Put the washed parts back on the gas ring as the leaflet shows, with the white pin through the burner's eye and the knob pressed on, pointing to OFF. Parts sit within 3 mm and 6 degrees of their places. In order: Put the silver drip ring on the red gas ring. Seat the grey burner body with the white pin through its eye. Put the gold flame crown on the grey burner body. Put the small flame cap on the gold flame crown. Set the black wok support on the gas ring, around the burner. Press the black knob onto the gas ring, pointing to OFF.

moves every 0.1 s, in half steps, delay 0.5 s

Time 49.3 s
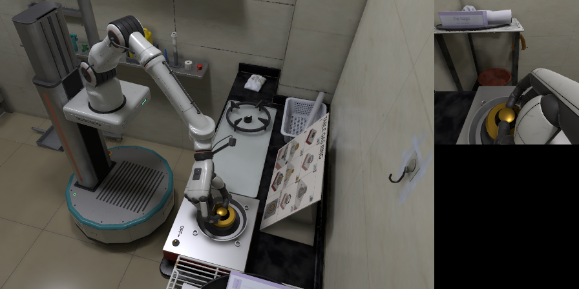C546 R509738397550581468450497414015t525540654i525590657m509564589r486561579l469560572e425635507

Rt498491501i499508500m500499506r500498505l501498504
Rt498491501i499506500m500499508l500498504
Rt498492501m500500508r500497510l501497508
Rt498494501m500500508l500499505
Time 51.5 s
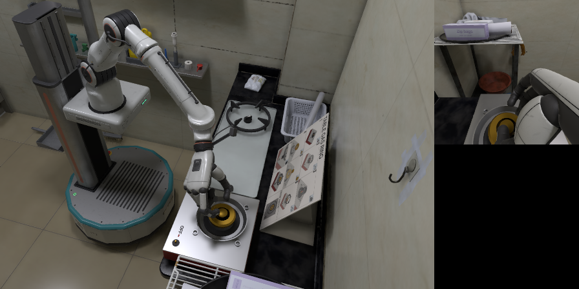C546 R509728398549581468450497414028t523533656i523601658m509562606r486558594l470556584e422632509

hold
Rm500504500
hold
hold
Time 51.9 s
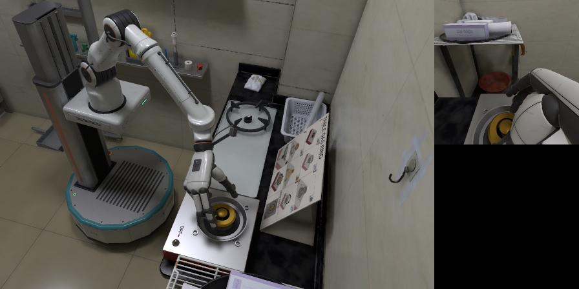C546 R509728398549581468450497414127t524489677i531646678m508628679r486558594l470556584e422632509

hold
hold
hold
R500482506t500509502i500498501m500497500
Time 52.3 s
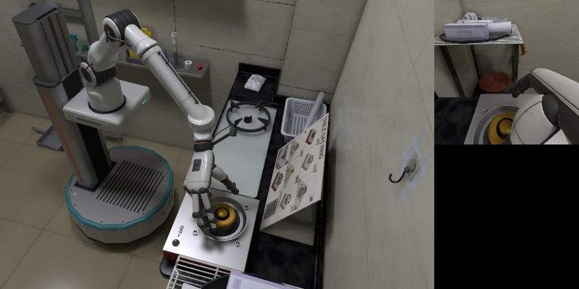C546 R509728398549581468450497414136t522485675i533646678m509649678r486558594l470556584e422632509

R502468514t500514502i500492500m500491500
R505468542502500501500t500516501i500489500m500488500
R508484570507502502500t499512500i501491499m500489500
R513496588509504502500t499510500i501490500m500489500
R515504595509504502500t500512500i500488500m500488500
R513510598511504503500t500513500i500488500m500488500
R514514600511502503500t500511500i500489500m500488500
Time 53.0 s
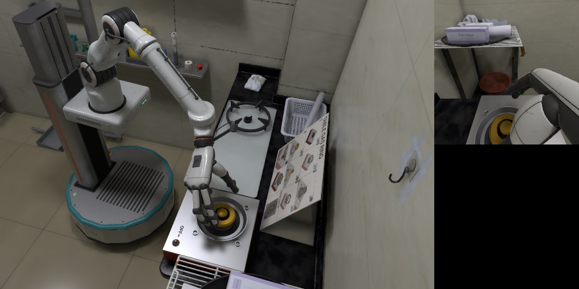C546 R510723402549581469450497414119t522498677i533637678m509641678r486558594l470556584e420629512

R514516602511502501500t500502500i500490500m500488500
R514516602511502503500t500502500i500495500m500495500
R514514602513502503500t500502500i500496500m500495500
R514516602513502503500
